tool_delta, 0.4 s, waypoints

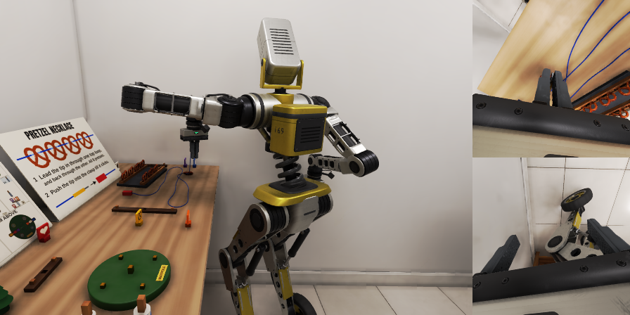R 398 547 1194, 2 100 1, 27 0 -96, 110. L -174 311 1102, 0 100 0, -87 0 -49, 6. Base. Camera 1208, 1 27 96, 100 -4 0

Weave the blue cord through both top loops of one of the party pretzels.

R500500500 L495519390498493555494 B500500500
